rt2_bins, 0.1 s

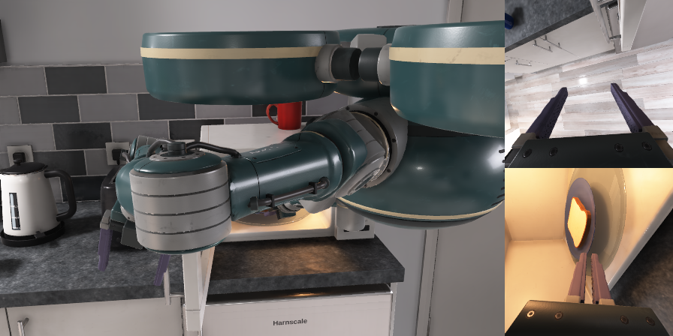R 505 -282 1002, 77 -40 -50, -44 22 -87, 8. L 329 306 1123, 44 -7 -89, -73 -61 -31, 80. Camera -242 681 1479, 62 -74 -27, -77 -64 -1

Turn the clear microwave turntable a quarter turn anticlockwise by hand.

0 141 133 127 130 134 137 255 128 128 128 128 128 128 0
